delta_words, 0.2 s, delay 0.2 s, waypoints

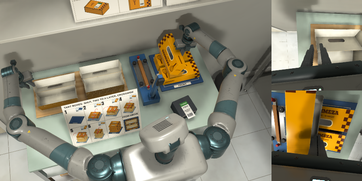R 322 1419 1014, -13 99 -4, 96 14 26, 1. L -587 1442 804, 6 96 27, 91 -17 38, 22. Base. Camera 1578, 3 88 48, 100 -3 0

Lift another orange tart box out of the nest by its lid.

R left 3 down 15 away 1 tipaway 0 close 1 L left 1 down 11 away 6 tipaway 0 B500500500
